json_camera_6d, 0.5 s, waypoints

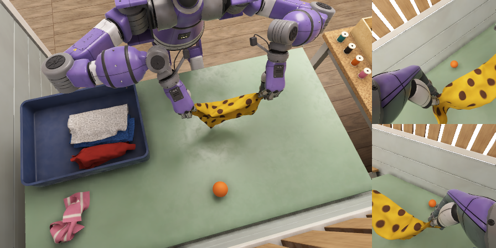R 23 -52 864, 30 28 91, 32 87 -37, 0, tips 12 45 125, 21 49 125, 2 50 127, -12 47 122. L 272 -109 893, -9 39 92, -10 -92 38, 0, tips 13 -39 125, 20 -51 126, 3 -50 125, -13 -47 122. Base. Camera 1040, 1 -37 -93
{"right": {"position": [0.023, -0.052, 0.864], "rotation": [0.898, -0.405, -0.174, 0.321, 0.871, -0.372], "gripper": 0.000, "thumb": [0.012, 0.045, 0.125], "index": [0.021, 0.049, 0.125], "middle": [0.002, 0.050, 0.127], "ring": [-0.012, 0.047, 0.122]}, "left": {"position": [0.272, -0.109, 0.893], "rotation": [-0.990, 0.060, -0.124, -0.103, -0.921, 0.376], "gripper": 0.000, "thumb": [0.013, -0.039, 0.125], "index": [0.020, -0.051, 0.126], "middle": [0.003, -0.050, 0.125], "ring": [-0.013, -0.047, 0.122]}, "base": [0.000, 0.000, 0.000]}

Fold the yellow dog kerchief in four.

{"right": {"position": [0.046, -0.027, 0.895], "rotation": [0.885, -0.447, -0.129, 0.376, 0.850, -0.370], "gripper": 0.000, "thumb": [0.018, 0.073, 0.112], "index": [0.019, 0.032, 0.117], "middle": [0.005, 0.040, 0.121], "ring": [-0.012, 0.047, 0.122]}, "left": {"position": [0.295, -0.099, 0.937], "rotation": [-0.992, 0.088, -0.091, -0.116, -0.921, 0.372], "gripper": 0.000, "thumb": [0.018, -0.068, 0.112], "index": [0.020, -0.033, 0.118], "middle": [0.004, -0.043, 0.121], "ring": [-0.013, -0.048, 0.122]}, "base": [0.000, 0.000, 0.000]}
